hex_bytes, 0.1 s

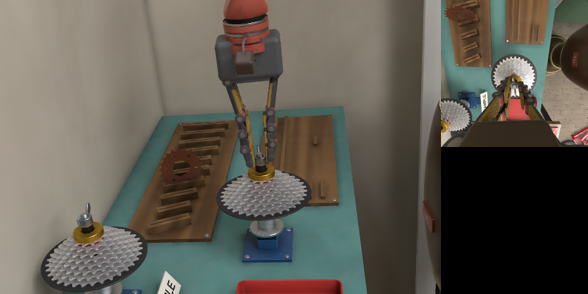R 13 404 826, 1 100 0, 100 -1 -6, 17. Base. Camera 577, -5 43 90, 99 12 0

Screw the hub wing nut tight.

7FE7FC8027FC801921FFF800800800
